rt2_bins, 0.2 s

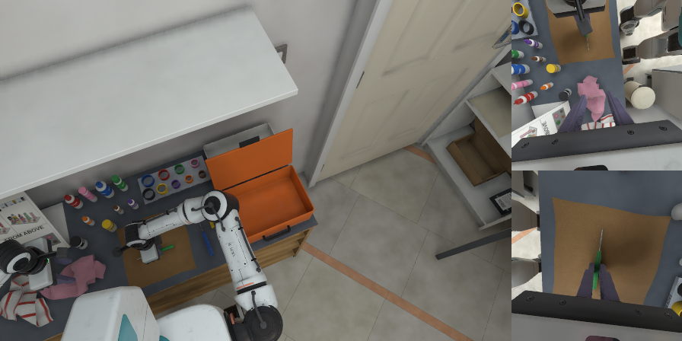R 418 20 17, 0 0 -100, 100 -2 0, 13. L 407 253 218, 0 0 -100, -100 0 0, 50. Base. Camera 63 -234 1281, 38 -15 -91, -38 -93 -1

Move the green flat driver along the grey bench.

0 128 128 128 128 128 128 206 128 128 128 128 128 128 156 128 128 128
